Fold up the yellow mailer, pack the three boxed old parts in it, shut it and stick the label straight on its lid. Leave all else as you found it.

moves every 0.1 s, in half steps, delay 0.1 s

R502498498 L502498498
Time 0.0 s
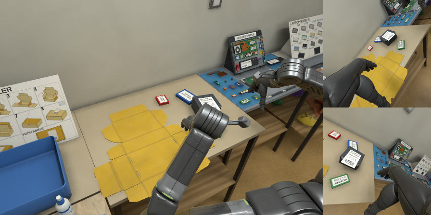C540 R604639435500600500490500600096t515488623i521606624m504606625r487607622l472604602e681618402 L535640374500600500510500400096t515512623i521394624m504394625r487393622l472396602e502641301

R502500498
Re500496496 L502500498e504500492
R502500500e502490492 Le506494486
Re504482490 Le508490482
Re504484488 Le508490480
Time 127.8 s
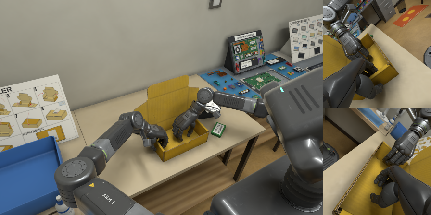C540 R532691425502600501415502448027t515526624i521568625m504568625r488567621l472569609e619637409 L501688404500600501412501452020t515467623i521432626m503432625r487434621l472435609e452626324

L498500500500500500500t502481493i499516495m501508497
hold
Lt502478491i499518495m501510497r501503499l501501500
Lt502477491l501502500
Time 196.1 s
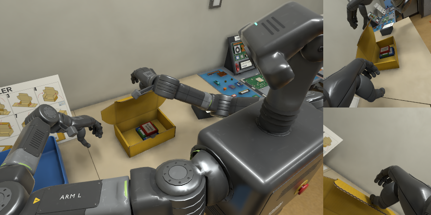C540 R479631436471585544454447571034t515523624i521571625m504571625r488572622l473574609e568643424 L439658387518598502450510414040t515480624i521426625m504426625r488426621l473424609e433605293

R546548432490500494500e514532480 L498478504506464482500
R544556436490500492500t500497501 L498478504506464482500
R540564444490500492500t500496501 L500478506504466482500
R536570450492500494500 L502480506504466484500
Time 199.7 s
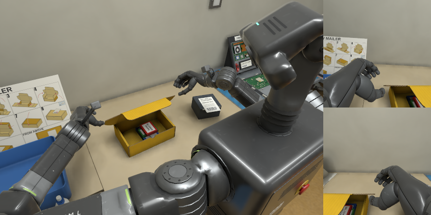C540 R522642453431572492470481594041t515519624i521574625m504574625r488575622l473577609e630654422 L442642400535572560574518435040t515480624i521426625m504426625r488425621l473423609e437604278

Re544430542
Re538430538
Re532432534
Re526434532
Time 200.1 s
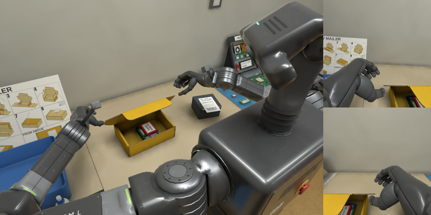C540 R522642453431572492470481594041t515519624i521574625m504574625r488575622l473577609e636643428 L442642400535572560574518435040t515480624i521426625m504426625r488425621l473423609e437603278

R502498500500498500500e522434528
Re516444522
hold
hold
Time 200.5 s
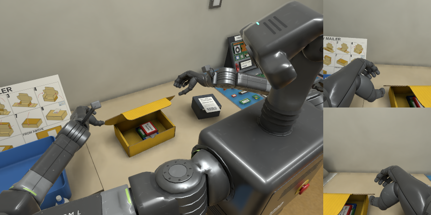C540 R522642453431572492469481593041t515519624i521574625m504574625r488575622l473577609e641629434 L442642400535572560574518435040t515480624i521426625m504426625r488425621l473423609e437603278

hold
R488510500t500502500i500498500m500499500r500497500l500497500 L510504514t500496500i500502500m500501500r500502500l500502500
R474522500t500505500i500495500m500496500r500494500l500495500 L520510526500502500500t500494500i500505500m500504500r500504500l500504500
R468528498l500495500 L524516532t500494500i500505500r500504500l500505500
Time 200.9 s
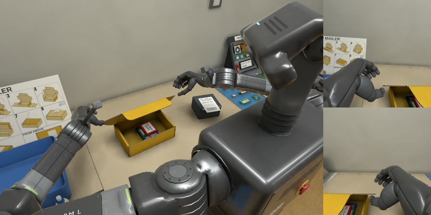C540 R520644453431572492469481593038t515521624i521572625m504573625r488573622l473574609e638632435 L444643403535572560574518435036t515478625i521427625m504427625r488427621l473425609e436605280

R470528498498502500500t500504500i500495500m500496500r500495500l500496500 L520518532i500505500m500504500r500504500l500505500
R472530496t500503500m500496500e470520502 L520522530t500499500i500501500m500499500r500504500
R474528494t500501500i500499500m499500500 L522524528t500495499i500503499m500501500
R482518496t500506499i500497499m500499500 L522526524498502500500t500499500i500501500m500502500r500501500
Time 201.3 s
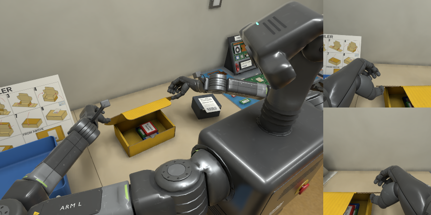C540 R514650452431572491470483594029t515525624i521567625m504569625r488568622l473570609e633635435 L448648408536572559573518434029t515474624i521431625m504429625r488431621l473430609e435608286

R492510498t500499500i500499500m500501500 L520524522t500497499i500502500m500501500
Rt500504500i500497500m500499500 L512516514t500493499i500504500m500501500
Rt500499501i500501501 Lt500501500i500499500m500499500
Rt500503500i500499500 Li500499500m500502500
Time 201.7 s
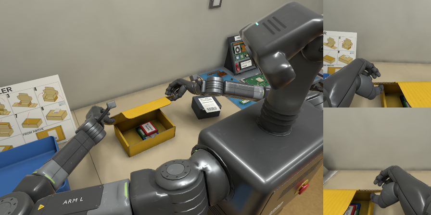C540 R512652452431572491470482594026t515527624i521565625m504569625r488568622l473570609e631637434 L451652412536573558573517434022t515469624i521435625m504431625r488432621l473430609e434612291

Rt500499500i500502500m500499500 Lt500501501i500502500r500502500l500503500
Lt500497500i500504500m500504500r500504500l500505500
Lt500496500i500504500m500504500l500505500
Lt500496500i500504500m500504500r500504500l500505500
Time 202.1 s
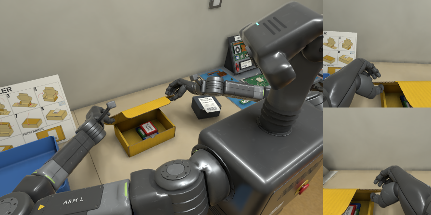C540 R512652452431572492470482594026t515527624i521567625m504568625r488568622l473570609e631637434 L451652412536573559573517434019t515469624i521437625m504434625r488435621l473434609e434612291

Lt500497500i500504500m500504500r500504500l500505500
Lt500497500i500505500m500504500r500504500l500505500
Lt500499500i500505500m500504500r500504500l500505500
Lt500501500i500505500m500504500r500499500l500505500
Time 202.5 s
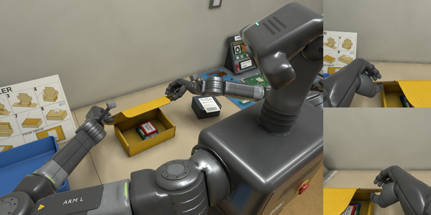C540 R512652452431572492470482594027t515526624i521567625m504568625r488568622l473570609e631637434 L451652412536573559573517434012t515467624i521442625m504439625r488438622l472440609e434612291

Li500505500m500504500l500505500
Li500505500m500504500l500505500
Li500505500m500504500l500504500
Lm500504500
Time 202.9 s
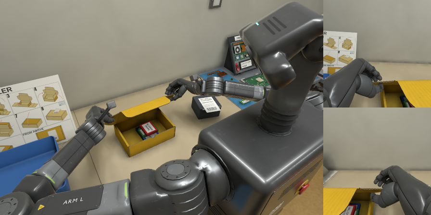C540 R512652452431572492470482594027t515526624i521567625m504568625r488568622l473570609e631637434 L451652412536573559573517434008t515468624i521447626m504443625r488437622l472445609e434612291

Lm500504500
Lm500505500
Lt500494499i500503499m500500499l500504500
Lt501489497i500505498m500500499r500501500
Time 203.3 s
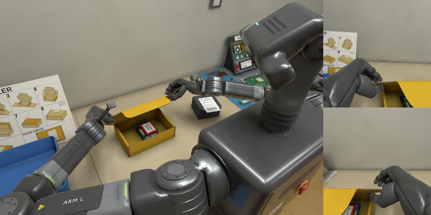C540 R512652452431572492470482594027t515526624i521567625m504568625r488568622l473570609e631637434 L451652412536573559573517434006t515469625i521450625m504447626r488437622l472447609e434612291

Rt500502500i500497500m500498500r500496500l499498500 Lt501488497i499505498m500500499
Rt500504500i500495500m500496500r500494500l499495500 Li499505498m500504498
Lm500505498r500501500
R500498498t500504500i500495500m500496500r500494500l500495500
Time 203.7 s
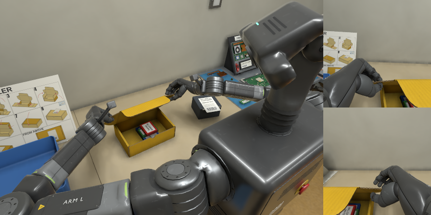C540 R512652452431572492470482594021t515529624i521564625m504565625r488564622l472567609e631637434 L451652412536573559573517434002t515465624i520452625m504445625r488438622l472451609e434612291

Rt500503500i500495500m500496500r500494499l500495500
Rt500503500i500495500m500496500r500499499l500495500 Lr500501500
Rt500503500i500495500m500496500l500495500 Lt501491497
Rt500501500i500495500m500496500l500495500 Lt501489497i500506498
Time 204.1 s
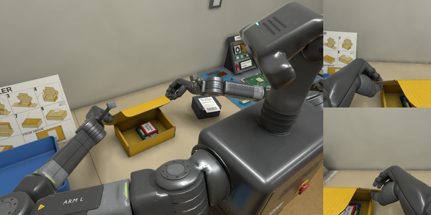C540 R512652452431572492470482594013t515532624i521558625m504561625r487560622l472561609e631637434 L451652412536573559573517434001t515465624i520452625m504446625r488438622l472451609e434612291

Rt500498500i500495500m500496500l500495500 Lt502488497m500505498r500502499
Ri500494500m500496500l500495500 Lt502488496i500507497
Rm500496500l500495500 Lt502486496i499508497m500507498
Rm500496500
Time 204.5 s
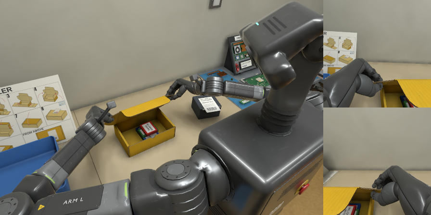C540 R512652452431572492470482594009t515531624i521553626m504556625r487562621l472555609e631637434 L451652412536573559573517434001t515465624i521453625m504446625r488439621l472451609e434612291

Rt500501500i500498499m501500500r500501500
Rt500506499i500496499m500500499r500500501l500496500
Rt501512497i499494498m500499499r500499500
Rt501515495i499493497m500496498l501501500
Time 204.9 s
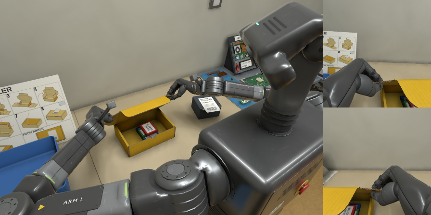C540 R512652452431572492470482594004t515533624i521549625m504555625r487562622l472551609e631637434 L451652412536573559573517434000t515465624i521453624m504447626r488440621l472451609e434612291

R502498500500502500500t501512496i499493497r500498499l501498500 L502498500500498498500
R504500498494510502500i499493497m500495498 L502500498500492494500
R504500496488516506500 L504500496502484488500
R504500494486520508500l500499500 L506500496502478486500
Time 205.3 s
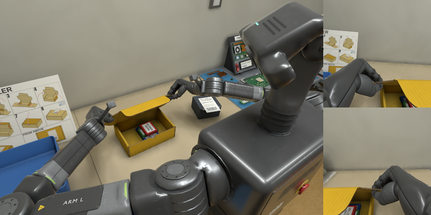C540 R512652452430571493474484595001t515535623i520548625m504555625r487561621l473549609e630638434 L451652412536571560576515436000t515465624i521453624m504447626r488440621l472451609e434612291

R504500494488522508500 L508500496502478486500
R502500492490522508500 L510500496502478486500
R498500490490520508500 L510500498504480486500
R496498490490522510500 L512498500504478488500
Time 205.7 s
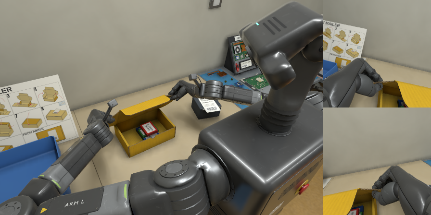C540 R513652451426567498490491599001t514535623i520547624m504555625r487562621l473549609e628643432 L452652411533567567586508450000t514465624i521454624m504446626r488440621l472451609e435615291

R494498488492522510500 L516498502504478488500
R490498484492522510500 L520496504506478490500
R488498482494522510500t505511497e462528486 L522496506508478490500t504486495i499506497m501507496
R486498482494522510500 L526496508508478490500
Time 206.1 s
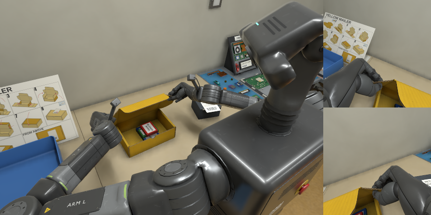C540 R512652450422561509509497600000t512537623i520549625m504555625r487561621l473549609e621650428 L453652412524562575594503467000t513463624i521452625m504446626r488440621l472451609e436621294

R484498480496522510500t506509498i500491496m501495498 L528498508508480492500
R482498478498520508500 L530498508506480496500t504489497i499511496
R482500478498520504500 L530498508504478498500i499510496e506526546
R482500478500520502500t503508497i500489496m500498499 L530498508502480498500
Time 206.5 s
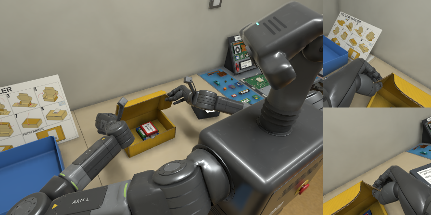C540 R510652447421558519523499597000t515537623i520551626m504552624r487560621l473549609e615655425 L456652412515558580598501481000t515463624i522449626m504449624r488440621l472451609e437625299

R480500478500520502500 L530498510500480498500i498512495m500502499
R478500478500520502500t501509497m500501501 L530498512500480498500
R480500478500518500500t500508497m500499500 L532500512500482500500
R486506474500512500500e462508486 L532508504500488500500t499488496m500501500
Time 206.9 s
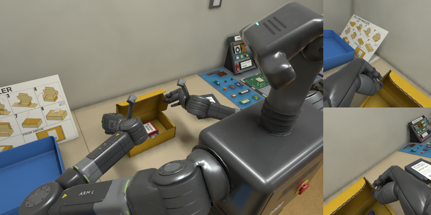C540 R508652445424557532539500592002t518536624i522554627m504551624r487560621l473549609e604659421 L459652413502557582600500497000t518463624i522447627m504450624r488440621l472451609e439630308

R496516468500504500500t498508498 L534518492
R506526466500494500500 L532526482500508500500
R510534468498484500500 L528534478500518500500
R512540474498472500500 L520540480498528498500t498488496i497517494m501500500
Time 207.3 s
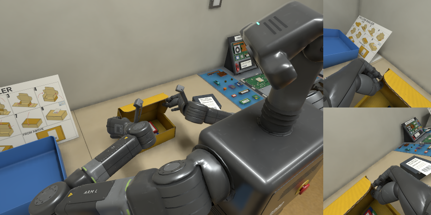C540 R509655440426557535543499590004t518534624i523555627m504550624r487560621l473549609e601661418 L463655410499557582600501501002t517464624i523445627m504450624r488440621l472451609e441635311

R512542480498466498500 L516540482498532498500
R506528486500474498500 L514528492498526498500
R498514492
Re502494508 L510506506m499500500
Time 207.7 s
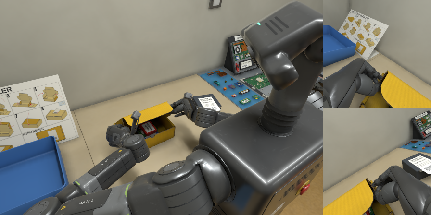C540 R512661437421557525529499596005t516533625i523555627m504550624r487560621l473549609e614661418 L464661406511557582599500487004t516466625i523445627m505449625r488440621l472451609e440632300

hold
Lt501486495m499502499
hold
Rt500506498i498492498 Lt500493498i498509497m500501499
Rt501500500i500501500 Lt500499500i500499500m500499500
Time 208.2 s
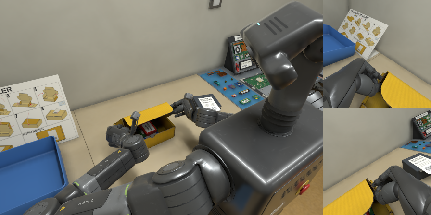C540 R512661437421557524529499596006t516533625i523555627m504550624r487560621l473549609e614661419 L464661406511557582599500487004t516466625i522445627m504450624r488440621l472451609e440632300

Rt500499500m500501500r500501500l500501500 Lt500501500m500497501r500499500l500499500
Rt500498500i500501500m500502500r500502500l500502500 Lt500501500i501498501m500497501r500498500l500498500
R494500498498496500500t499498500i500500499m500503500r500503500l500503500 Lt499501500i500497501m500496501r500497500l500497500
R496500498t499497500i500500499m500504500r500504500l500504500 Lt499501499i500493501m500496500r500496500l500496500
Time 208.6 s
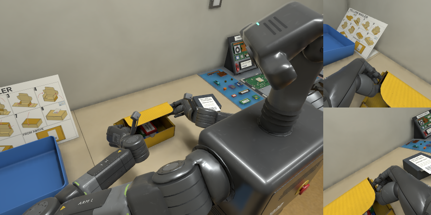C540 R512661437421557523528500596011t517530625i523560628m504552623r487562621l473550609e614661419 L465661406512557581599500485010t516469625i523441628m504447625r488439621l472449609e440632300

Rt499493500i500507498m500511501r500509500l500511500 Lt499506499i500491498m500490500r500491501l500490500
Rt499489500i498511497m500516502r500514501l499520500 Lt500510499i500485495m500487500r500489501l499482500
Rt499490499i498516496m500514501l500519500 Lt500511500i499482494m500484501r500488501l500481500
Rt499495499i497513497m500511501l500513500 Lt500506500i498486497r500491500
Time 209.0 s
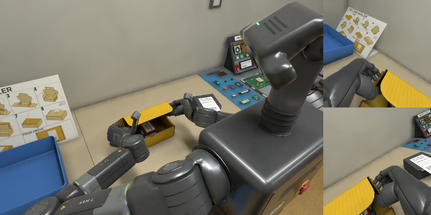C540 R511662436421557522527500596029t516522625i522568625m504564625r487572622l472565610e614661419 L465662407513557581599499485027t515476624i522431625m504436625r488429622l472436610e440632300

Rt499500499i499504500r500501500l500507500 Lt500501500i499498501r500496500l501492500
Ri500497501r500498500l500503500 Li500505502r499500500
Rt500502500i501495502r500497500 Lr500503500
Lr500504500
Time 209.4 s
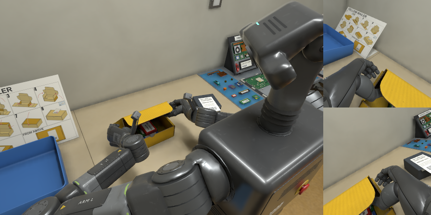C540 R511662436421557522527500596038t515521624i521574625m504572625r487574622l473575609e614661419 L465662407513557581599500484037t516479624i521427625m504428626r487424622l473425610e440632300

hold
hold
hold
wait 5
R508498492 L508498490
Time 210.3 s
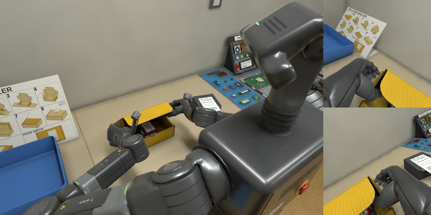C540 R511662436421557522526500596036t515521624i521573625m504572625r487573622l473575609e614661419 L465662407513557581599500484036t516479624i521427625m504428626r488427622l473425610e440632300

R520498474 L518498472e498494486
R530498460 L524496456
R534498454 L526494452
R528496466 L524498462
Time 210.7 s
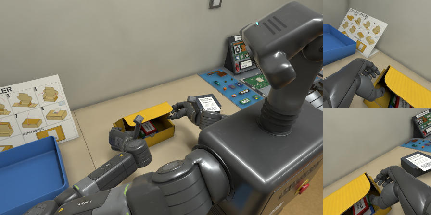C540 R516661429421557522526500596036t515521624i521573625m504572625r487573622l473575609e617662416 L469661399513557581599500484036t516479624i521427625m504428626r488427622l473425610e440632296

R514498484 L512498482
R504500498
L500500502
hold
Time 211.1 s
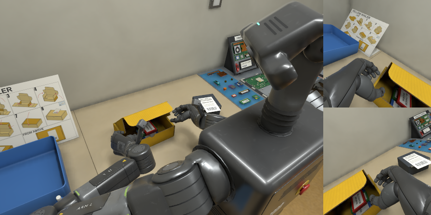C540 R518661427421557522527500596036t515521624i521573625m504572625r487573622l473575609e618663415 L471661397513557581599500484036t516479624i521427625m504428626r488427622l473425610e440632294

hold
hold
R500500500
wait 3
R528494514t500494500i500506500m500506500r500505500l500506500e530484512 L474496484t499494500i500505501m500506500r500505500l500504500
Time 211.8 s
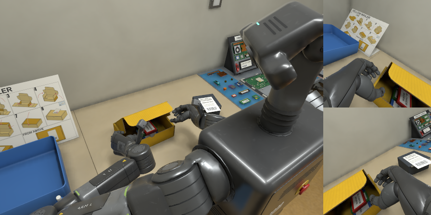C540 R518661427421557522526500596036t515521624i521573625m504572625r487573622l473575609e618663415 L471661397513557581599500484036t516479624i521427625m504428626r488427622l473425610e440632294

R552486528502498496500t500490500i500509500m500510500r500509500l500510500e558468524 L448494470t499490500i500510501l500510500
R548466540508492486500e550452540 L438494470496508504500t500495500i500507500m500506500r500505500
R526446548512484476500e522444554 L440498484490516506500t500495500i500506500m500506500r500505500l500505500
R500434548514480472500e490444560 L444504508484524506500t500498499i500504499m500502499r500505500l500502500
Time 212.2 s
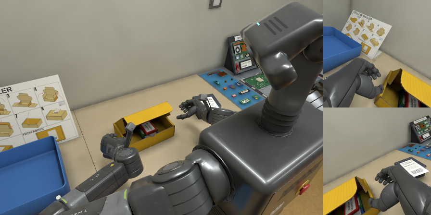C540 R526655434425563520521493598055t515512624i521581625m504582625r487582622l473584610e627654422 L460661392516560578598501479022t515472625i521436626m504435626r488433622l473434610e439621282

R482432538516480470500e464448558 L448508528480530508500t501493498i499505499m500502499
R462434518516480468500 L454510540480534508500t500500499i500501500m500501500
R446440500516480468500 L456510544480534508500t500496499i500502499m500503500
R436452482516480470500 L462512546480534508500t500493498i500504498m500504499
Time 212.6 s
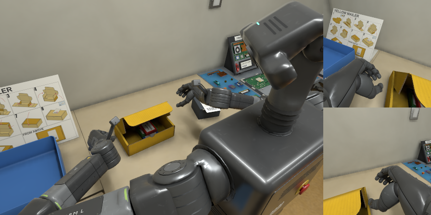C540 R521644439436575518506481598056t515512624i521581625m504582625r487582622l473585609e620647431 L451663397528570566592502460015t515468623i521439625m504437625r488437622l473435610e437616282

R432460472518480470500 L466510548480534510500t500503501i500499500m500501500
R432468466518480470500e394460520 L470510550480534510500t500499500i499500500m500501500
R432474462516480470500e398456512 L470510550480534510500t500505502i500496502m500498501
R432480458516480470500e400458504 L472512552478534510500i500498501
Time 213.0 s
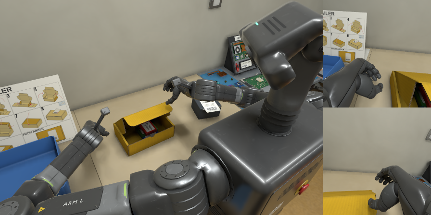C540 R507637433451585520486470594056t515512624i521581625m504582625r487582622l473585609e598640437 L444666406537580548579499439012t515467623i521440625m504439625r488437622l473435610e435613290

R432486454516480470500e404460494 L474512552480534508500e490474578
R434490452516480470500e408462488 L476510558484534508500
R434492452516480470500e414462482 L480508564490536508500
R436502452516480470500e418464478 L498514576496538504500
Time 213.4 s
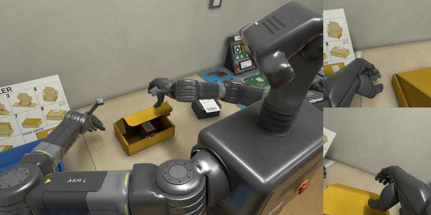C540 R492635423470592525463464586056t515512624i521581625m504582625r487582622l473585609e573630435 L438670419542587525560494420016t515469624i521438626m504438625r488437622l473435610e433608311

R440508454514480472500e428468474 L514516582502538500500
R460510468510486480500 L532520582504540500500
R480506482506492490500 L544520580506540500500
L556524572506540500500
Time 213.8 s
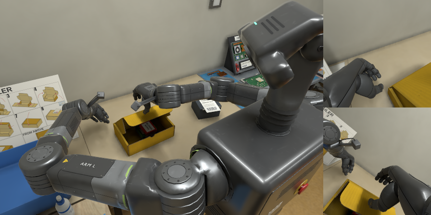C540 R483637416481593530449464579056t515512624i521581625m504582625r487582622l473585609e563625431 L443674436548586514535495406016t515469624i521438626m504438625r488437622l473435610e439616330

R502500498 L564524564506540500500
L572524550506540500500
L574522538506536500500
L550514520504522500500
